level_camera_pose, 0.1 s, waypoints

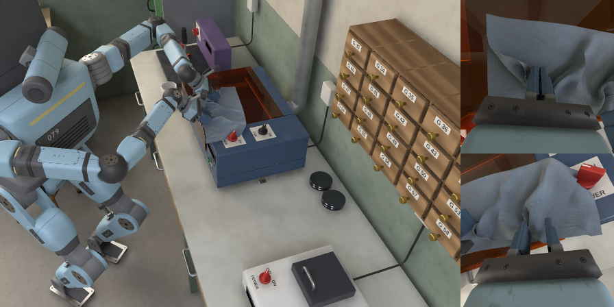R -87 1118 1384, 76 64 9, 12 0 -99, 28. L -56 1131 1542, 67 74 7, 10 1 -99, 2. Camera 2205, 1 69 72, 100 -1 0
R478780596576564509512500401028 L486783635567574507510501401002

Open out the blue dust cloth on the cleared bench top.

R478781596575565509512500401028 L486784636566574506510500400002
